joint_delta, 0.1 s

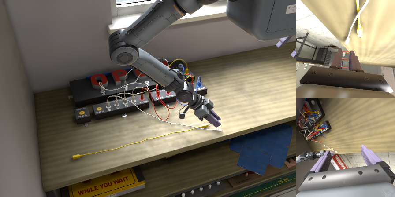R joints -53 50 34 132 -73 -5 -70, 210 -319 240, 13 51 -85, -18 -83 -53, 94. L joints 30 45 -106 98 -24 0 2, 94 82 23, -34 -63 -70, 88 -47 0, 25. Torso joints 626. Base. Camera -694 687 897, 74 -27 -62, -34 -94 0

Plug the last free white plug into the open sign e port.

L500499500498500501500500
